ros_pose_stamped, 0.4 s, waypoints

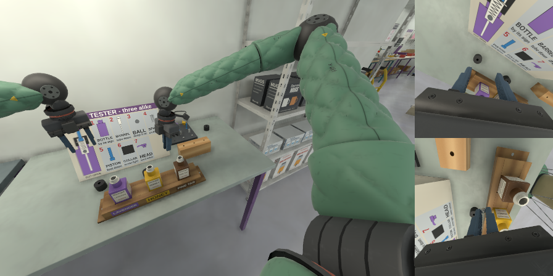R 644 -89 157, -6 16 -99, -94 -35 0, 11. L 719 203 213, 0 0 -100, 34 -94 0, 54. Base. Camera 142 -39 540, 73 -36 -58, -44 -90 0
right_pose: {position: {x: 0.6442, y: -0.0890, z: 0.1573}, orientation: {x: -0.819, y: 0.567, z: 0.068, w: 0.050}}
right_gripper: {position: 0.0105}
left_pose: {position: {x: 0.7194, y: 0.2033, z: 0.2126}, orientation: {x: -0.985, y: -0.175, z: 0.002, w: 0.001}}
left_gripper: {position: 0.0537}
base: {forward: 0.0000, left: 0.0000, turn_left: 0.000}

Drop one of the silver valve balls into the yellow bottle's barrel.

right_pose: {position: {x: 0.5737, y: -0.0097, z: 0.1812}, orientation: {x: -0.859, y: 0.504, z: 0.073, w: 0.043}}
right_gripper: {position: 0.0088}
left_pose: {position: {x: 0.7196, y: 0.2043, z: 0.2119}, orientation: {x: -0.985, y: -0.174, z: 0.002, w: -0.002}}
base: {forward: 0.0001, left: -0.0006, turn_left: 0.000}
